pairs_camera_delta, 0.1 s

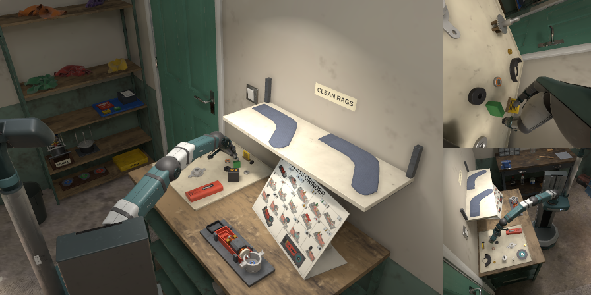R 74 43 1912, 60 64 49, -12 -53 84, 15, tips 15 25 125, 15 68 125, 6 44 74. Base. Camera 1139, -2 -84 -54

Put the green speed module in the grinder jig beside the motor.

position x=+1 y=+10 z=+5 grip=+1 thumb thumb_x=+0 thumb_y=+0 thumb_z=+0 index index_x=+0 index_y=+0 index_z=+0 middle middle_x=+0 middle_y=+0 middle_z=+0
